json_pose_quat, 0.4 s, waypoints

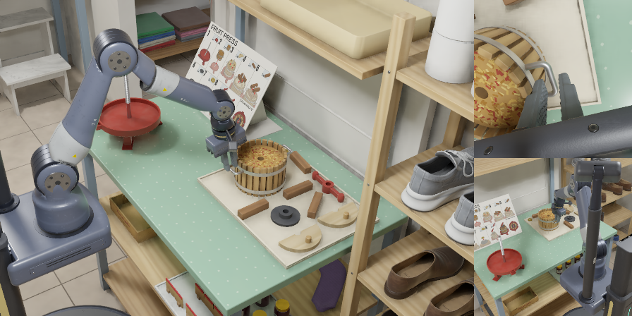R 546 -115 968, 17 -1 -99, -99 1 -17, 17. Base. Camera -313 -1351 2093, 47 66 -59, 82 -57 2
{"arm": {"position": [0.546, -0.115, 0.968], "rotation": [0.057, -0.702, 0.707, -0.062], "gripper": 0.017}, "base": [0.000, 0.000, 0.000]}

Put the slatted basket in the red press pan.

{"arm": {"position": [0.556, -0.116, 0.899], "rotation": [0.050, -0.703, 0.707, -0.054]}}
